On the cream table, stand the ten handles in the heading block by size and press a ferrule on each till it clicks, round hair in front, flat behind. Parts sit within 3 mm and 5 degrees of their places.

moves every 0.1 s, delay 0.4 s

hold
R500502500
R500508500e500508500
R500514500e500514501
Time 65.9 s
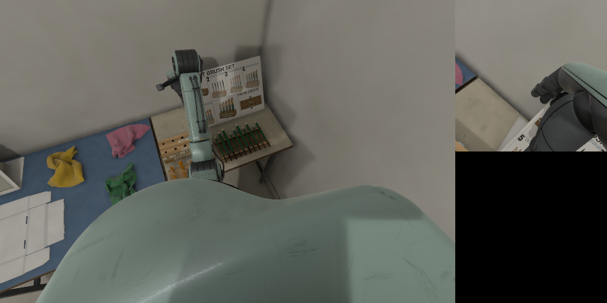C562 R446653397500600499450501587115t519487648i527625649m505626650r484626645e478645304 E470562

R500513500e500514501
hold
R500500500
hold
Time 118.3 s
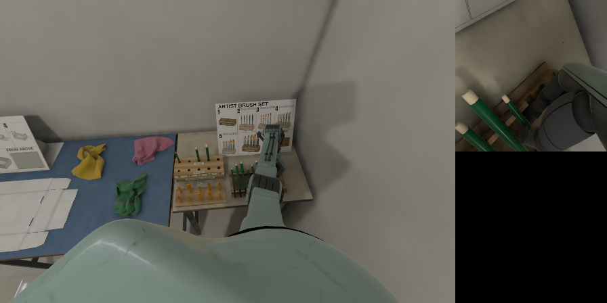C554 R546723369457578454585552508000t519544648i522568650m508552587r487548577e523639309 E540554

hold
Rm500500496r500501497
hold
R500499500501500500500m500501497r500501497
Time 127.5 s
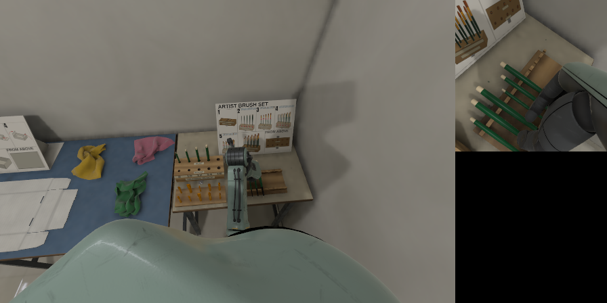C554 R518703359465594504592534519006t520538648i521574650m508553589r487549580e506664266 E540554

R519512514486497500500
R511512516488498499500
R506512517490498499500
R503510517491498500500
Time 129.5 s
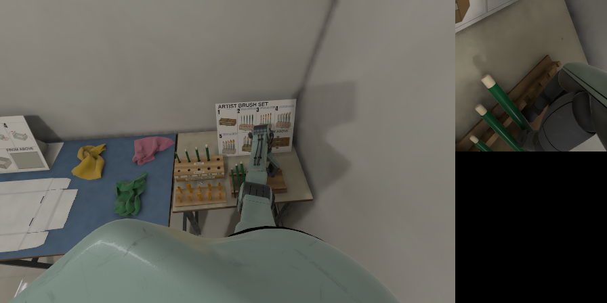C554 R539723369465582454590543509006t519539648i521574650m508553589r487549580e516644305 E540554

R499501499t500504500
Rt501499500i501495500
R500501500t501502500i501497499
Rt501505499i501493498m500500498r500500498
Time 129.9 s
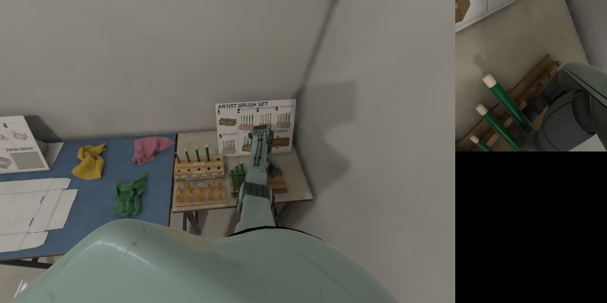C554 R539723368465582454590543509004t519540648i521573650m508553589r487549580e516644305 E540554

Rt501509498i501492497m500499496r500500496
hold
Rt501510497i501491497m500500496r500500496
Rm500500496r500500497
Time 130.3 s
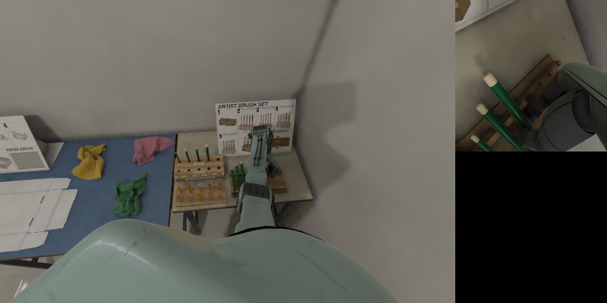C554 R539723368465582454590543509002t519541649i522570650m508553589r487549580e516644305 E540554

Rm500500496r500500497
Rm500500496r500501497
hold
R500499500501500500500m500500496r500501497
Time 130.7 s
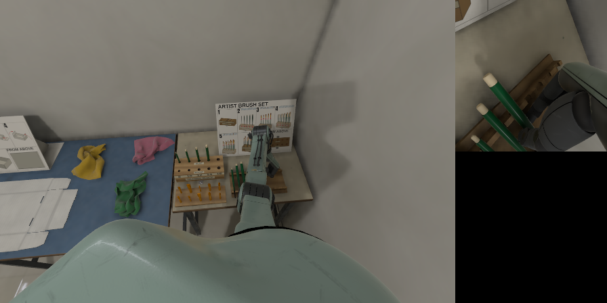C554 R538723368465582454590543509000t519542648i521569650m508552584r487549575e516644305 E540554

R500493500504501500500
R500486498508502500500m500501497r500501497
R500481497511502500500
R500479497512501500500
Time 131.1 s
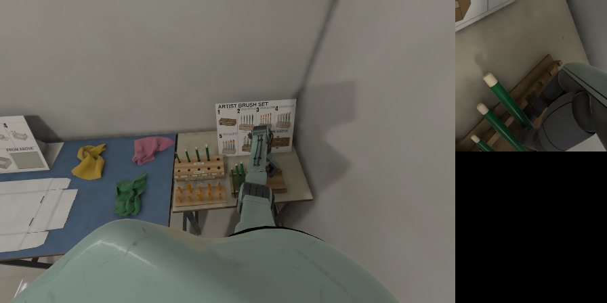C554 R538723368465582454590543509000t519542648i521570650m508552580r487550571e516644305 E540554

R500477498513502500500
R498476498515503500500
R494475499516503500500
R489477500516502500500
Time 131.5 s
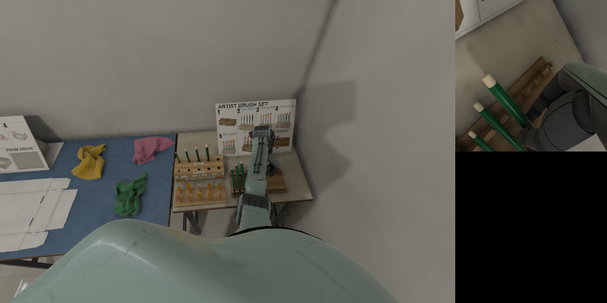C554 R538717368464587467590542512001t519542648i521569650m508553576r487551568e515652294 E540554

R484480502517502500500
R481482503517503500500
R479483504517503500500
R478483505517503500500
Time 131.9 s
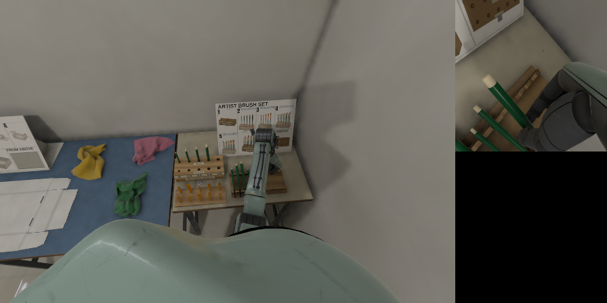C554 R536706369464593489591537518001t519542648i521569650m508553576r487551568e512659281 E540554

R477484505517502500500
R477485505518502500500
R477485505518503500500
R476485505517503500500
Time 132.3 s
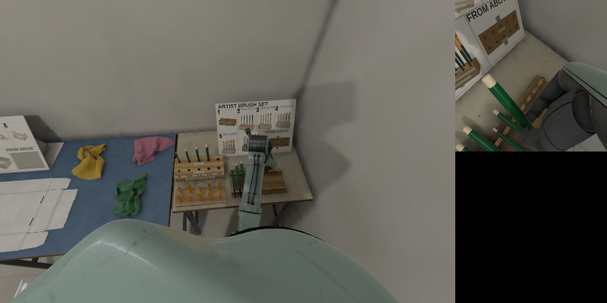C554 R528699371465593515592531524001t519542648i521569650m508553576r487551568e508664269 E540554

R476486505517502500500
R476487505518502500500
R475488505518503500500
R474489506517503500500
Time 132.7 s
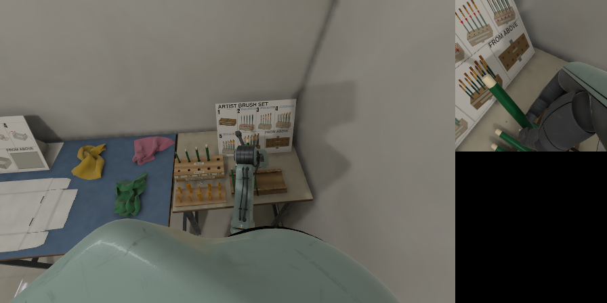C554 R518691375467586540593523527001t519542648i521569650m508553576r487551568e504666257 E540554

R472490507517502500500
R471492508517502500500
R469494509517502500500t502509498m500501499r499501500
R465495510517502500500
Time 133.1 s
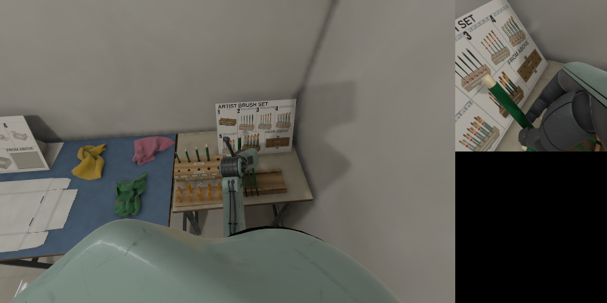C554 R507685378470573562595515528001t519542648i521569650m508553576r487551568e503667248 E540554

R466498510515502500500
R473500508511501500500
R483500505507500500500
R493500502
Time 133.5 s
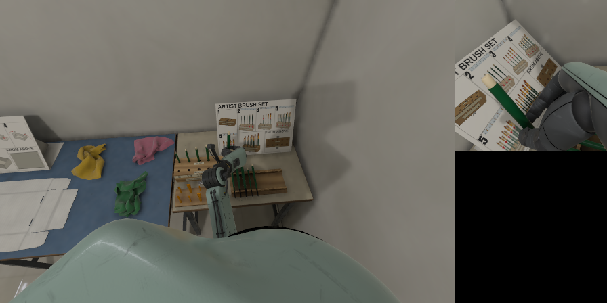C554 R494681383473555579596507528001t519542649i521569650m508554576r486551568e503667245 E540554

R499500500501500501500
hold
hold
hold
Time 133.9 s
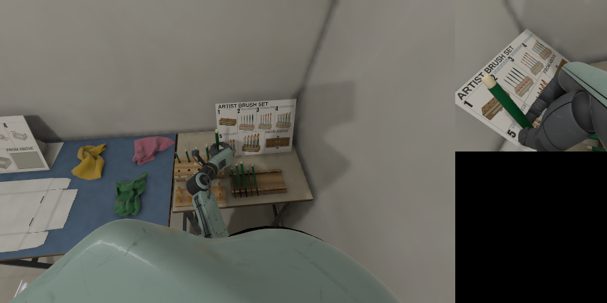C554 R484680386475543587596502527002t519542649i521569650m508554575r486552568e502667247 E540554

R501506500
R501511499
R501513499
R500511500
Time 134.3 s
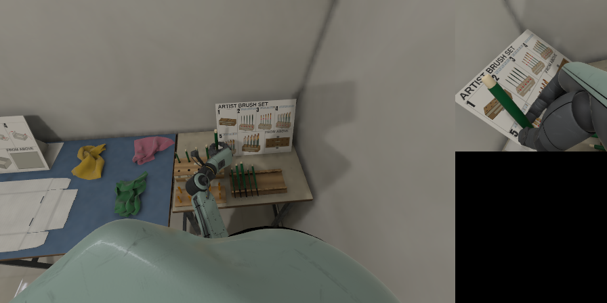C554 R484680386475542587596503527002t519542649i521569650m508554575r486552568e501667247 E540554

R500509500
R500507500
R500505500
hold
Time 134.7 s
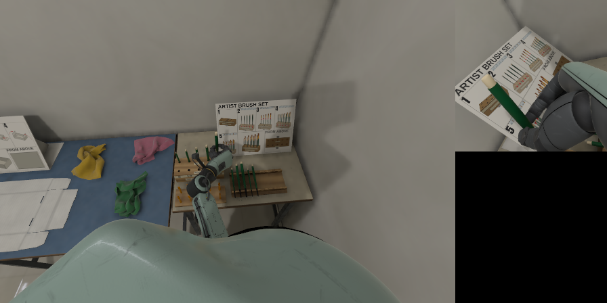C554 R484685386475542587596503527002t519542649i521569650m508554575r486552568e502667246 E540554

hold
R500505500
R500512500
R500521500
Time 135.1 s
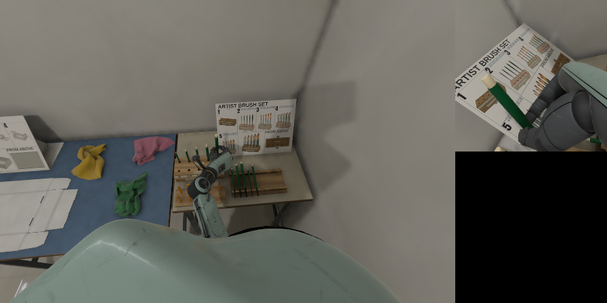C554 R484687386475542587596503527002t519542649i521569650m508554575r486552568e502667246 E540554

R500526500
R500525500
R500520500
R500514499t503510497i501492498
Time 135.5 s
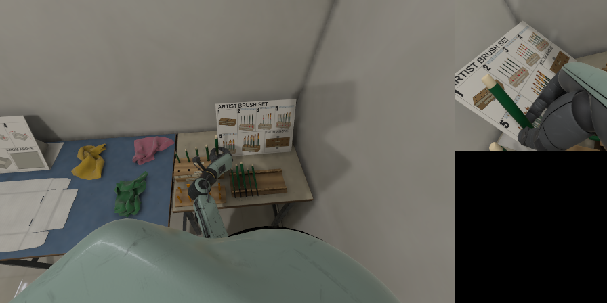C554 R484692386475542587596503527002t519542649i521569650m508554575r486552568e502667246 E540554

R500509499t502507498i501494498
Rt500502499i500498499
Rt500499500i500500499
Rt500499500
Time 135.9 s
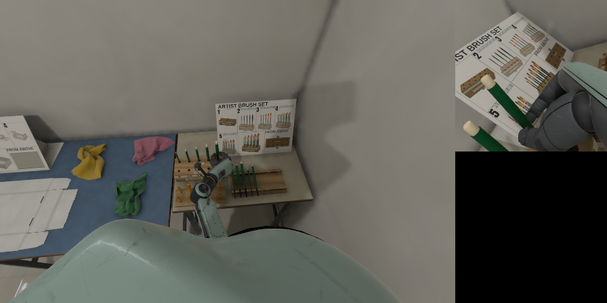C554 R484701386475542587596503527001t519542649i521570650m508554575r486552568e501667247 E540554

Rt500499500i500501500
Rt500499500
Rt500497500i499503500
Rt500496500i499504500
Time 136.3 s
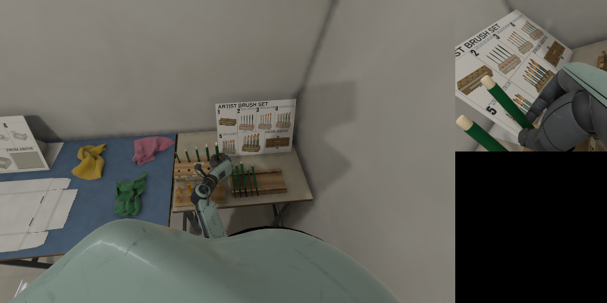C554 R484702386475542587596503527004t519540649i521571650m508554575r486552568e501667247 E540554

Rm500500501r500499501
Rt501499500m500499506r500498506
R501500499m500498508
R502496493m499499509r501499507
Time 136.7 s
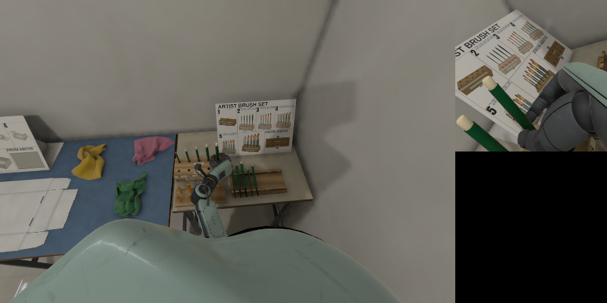C554 R484702386475542587596503527008t518537649i521574650m508554575r486552568e501667247 E540554

R505491487499500500500r501499506
R510486484494500500500m500500505
R515482485488499500500t500502500i500498500m500500504r500499503
R516483491485498500500
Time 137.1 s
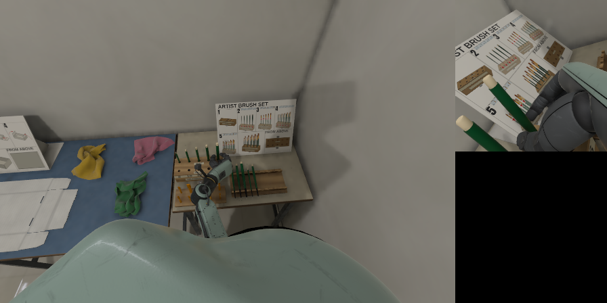C554 R484702384475542587596503527009t519536649i521576650m508552584r486549574e502667246 E540554

R514486496483497501500t501506499i501494499m500500499r500500499
R514488499482497501500t501500500i500499500m500500501r500500501
R514489500482497500500t500503499i500497499m500500499r500501500
R515491500482497500500t500499501i500502501m500500501r500500501
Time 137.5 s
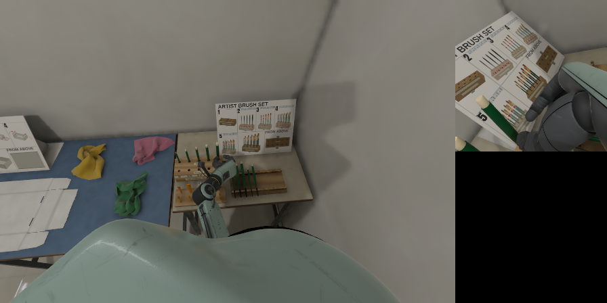C554 R490695378474555579596507527007t519538649i521574650m508552589r487548579e504667241 E540554

R516495500482497500500
R517499500482497500500
R518501499482497500500
R518504499481497500500
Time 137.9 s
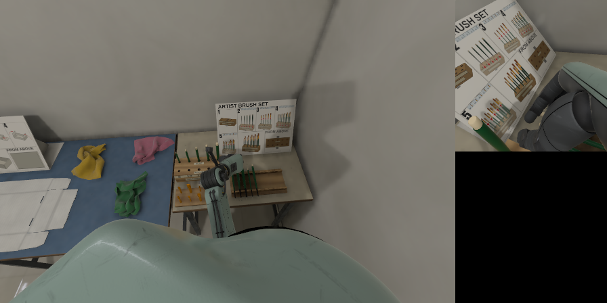C554 R496692377469574560595516528003t520540648i521572650m508553589r487549579e502667248 E540554

R519507499481497500500
R520511499482498500500
R521513499482498500500
R521515499482497500500
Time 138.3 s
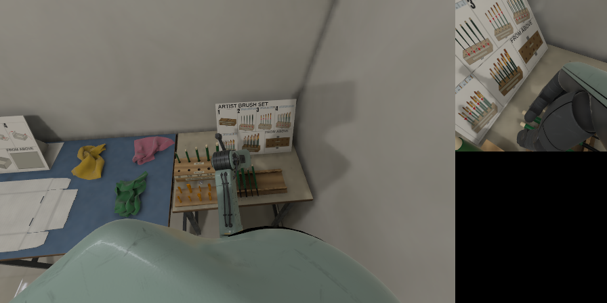C554 R504693375466587536593525527005t520539649i521574651m508552589r487548580e502666261 E540554

R522517499482497501500
R522518499482497500500
R522518499482497500500
R522519498482498500500
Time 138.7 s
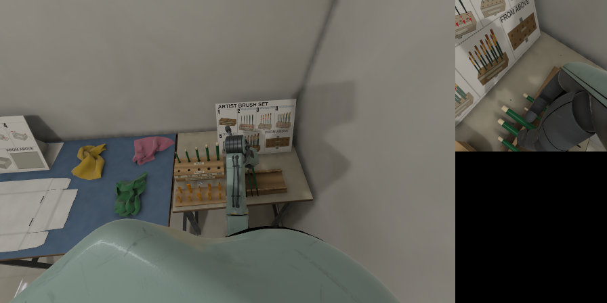C554 R512699374464593510592533523005t520539649i521574651m508552589r487548580e504662274 E540554

R522520498483498500500
R520519499484497500500
R519517499484497499500
R517515499486498499500
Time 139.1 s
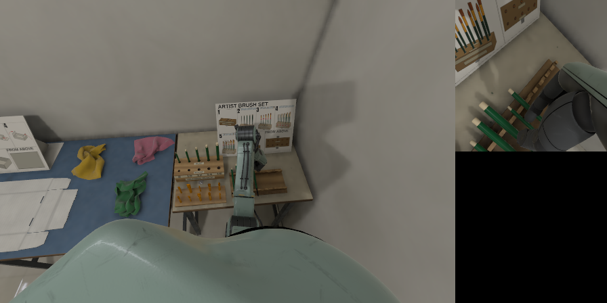C554 R522707372463591483590540517005t520539649i521574651m508552589r487548580e508656287 E540554

R514512499489498500500
R509508499494499500500
hold
R500500500500500499500
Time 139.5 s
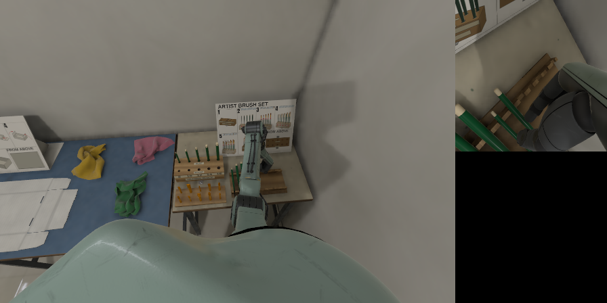C554 R530714370464584460590543510005t520539649i521574651m508552589r487548580e512648301 E540554

hold
hold
R500504499
R499508498
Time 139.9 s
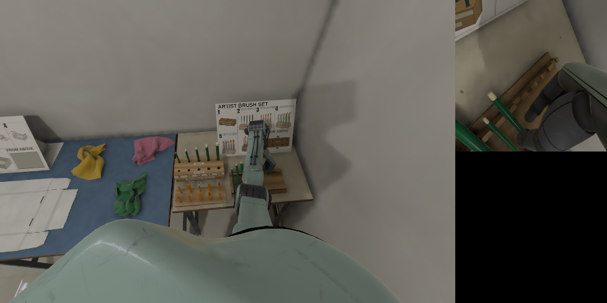C554 R533716369464581454589544508005t520539649i521574651m508552589r487548580e514645305 E540554

R498511497
R498512497
R498511497
R499508498
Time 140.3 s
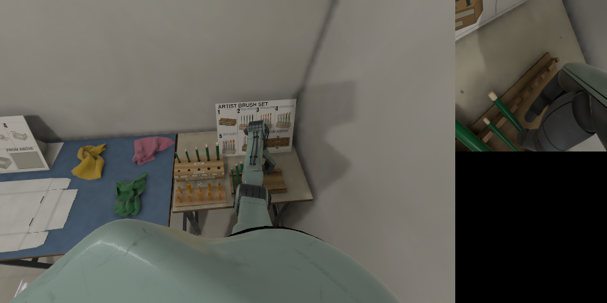C554 R533718369464581454590544508005t520539649i521574651m508552589r487548580e514645304 E540554

hold
R500501499
Rt500504500i500497500
Rt499507500i500494500
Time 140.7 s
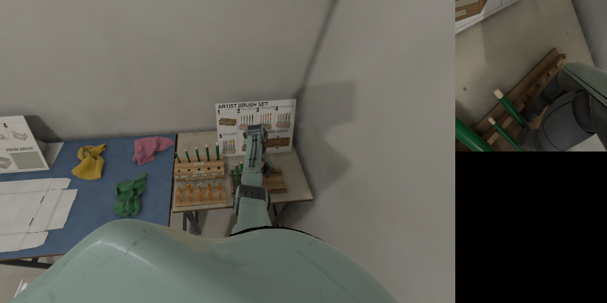C554 R532723368464582454590544508005t520539649i521573651m508552589r487548580e513645304 E540554

R499501500t499504500
Rt500501499i501494500
Rt501506498i501496499
Rt501510497i501493497m500500498r500500498
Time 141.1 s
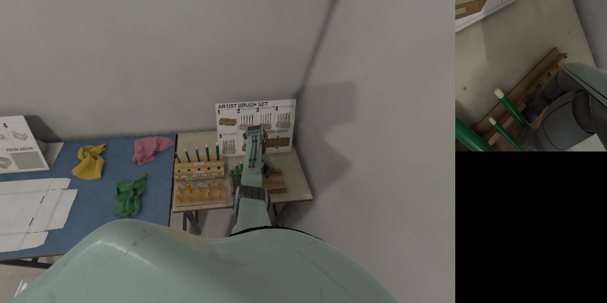C554 R532723368464582454590544508001t520541650i521570651m508552589r487548580e513646304 E540554

Rt501514496i501491496m500500496r500500496
hold
Rm500500496r500500496
R501500500t502512497m500500496r500500497
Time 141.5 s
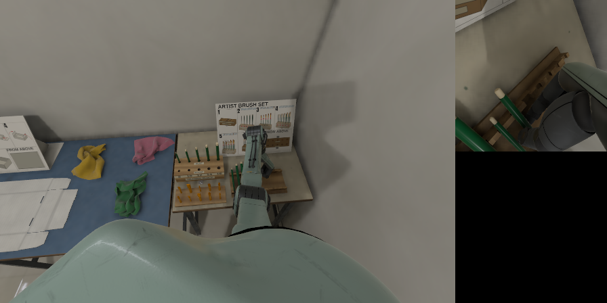C554 R532723368464582454590544508000t519542649i522568651m508552589r487548579e513645304 E540554

Rm500500496r500500497
Rm500500496r500501497
hold
R501499500501500500500m500500496r500501497
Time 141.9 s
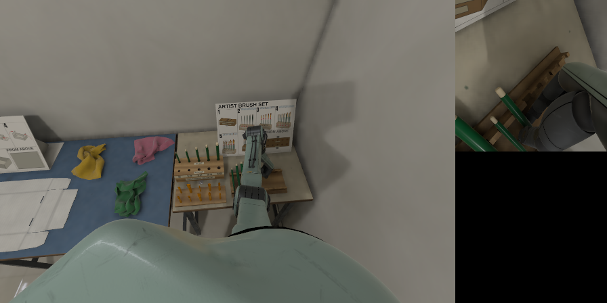C554 R532723368464582454590544508000t519543649i522568650m508553583r487548574e513645304 E540554

R501492499505501500500
R500484499509501500500m500501497r500501497
R497478498511501500500
R493476497512502500500
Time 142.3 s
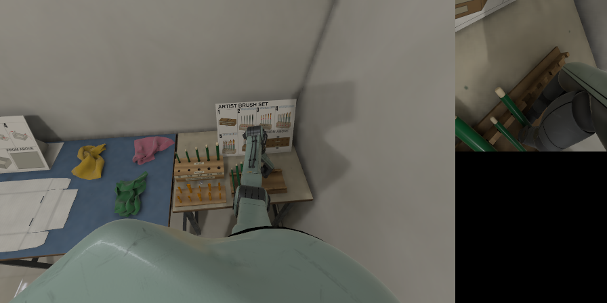C554 R532723368464582455590544508000t519543649i522568650m508553579r487550571e513646303 E540554

R489474497513502500500t502511497r500501499
R485472498514502500500
R481470498514503500500
R478467497516503500500
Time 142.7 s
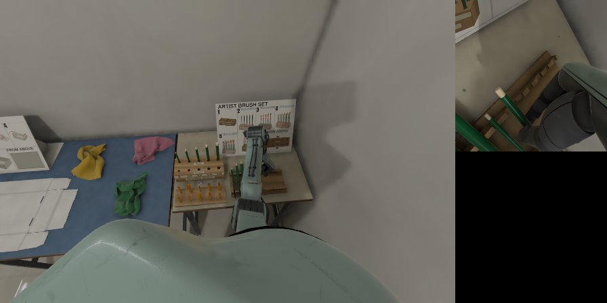C554 R530715368464588470590541513000t519544649i522568650m508554576r487550568e511654292 E540554

R475465497517502500500
R473466497518502500500
R472469498518503500500
R471474498518503500500
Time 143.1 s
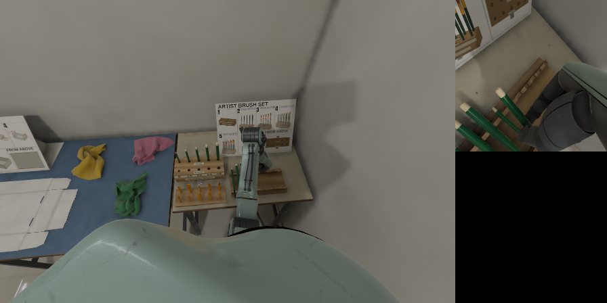C554 R523702368464593492591537519000t519544649i522568650m508554576r487551567e508660279 E540554

R469479499518502500500
R467484499518502500500
R465488499519503500500
R463492498519503500500
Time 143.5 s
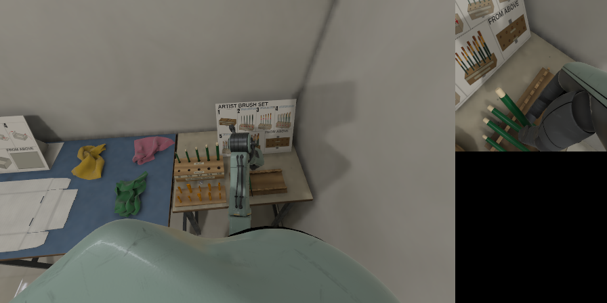C554 R511688368466592519593529524000t519544649i522568650m508554576r487551567e504664267 E540554

R462496498519502501500
R462498499519502501500
R462499500519503500500
R461500500519503500500
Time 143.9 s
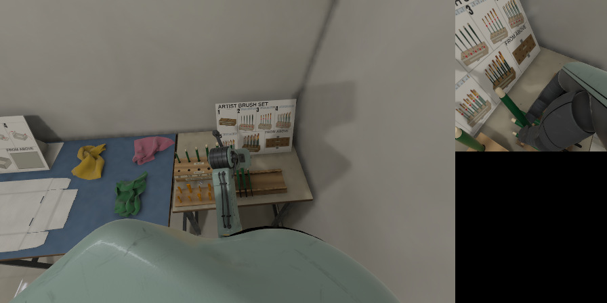C554 R496682369469584545594521527000t519544649i522568650m508554576r487551567e501667254 E540554

R461501499518502500500
R462500499518502500500
R462500500518502500500
R468501500516501500500
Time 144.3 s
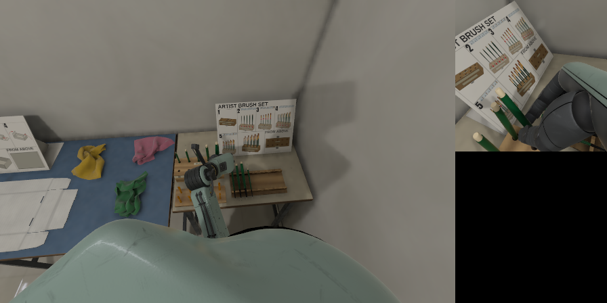C554 R480681370472567568595512528000t519544649i522568650m508554576r487551567e502667245 E540554

R476501500512501500500
R486500500507500501500
R495499500502500501500
hold
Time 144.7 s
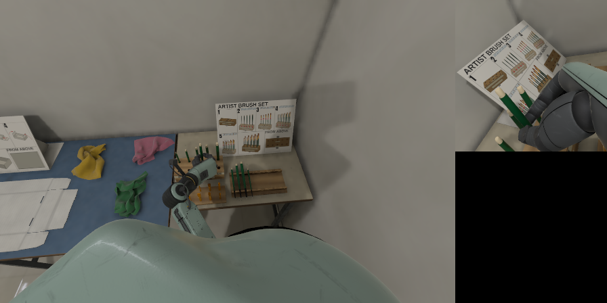C554 R464680370475548584596504527000t519544649i522568650m508554576r487551567e501667244 E540554

R501500500
hold
hold
R499505501
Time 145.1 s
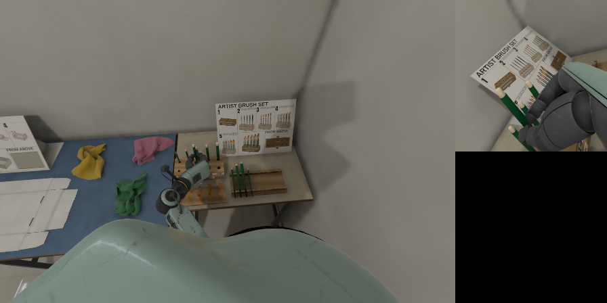C554 R460680370475542587597503526000t519544649i522568650m508554576r487551567e500667245 E540554

R499511501501499499500
R499512500
R500511500501500500500
R500509500
